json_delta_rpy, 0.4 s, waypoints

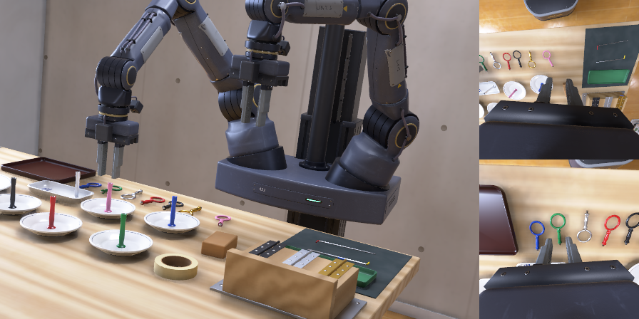R 492 -346 849, 0 0 -100, -1 100 0, 26. L 518 -9 1030, 0 0 -100, 26 97 0, 26. Camera 1753 424 1223, -92 -34 -21, -36 92 12

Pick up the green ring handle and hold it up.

{"right": {"position": {"x": 0.6, "y": 0.3, "z": -35.4}, "grip": 0.20}, "left": {"position": {"x": -0.8, "y": -0.4, "z": 0.3}}}
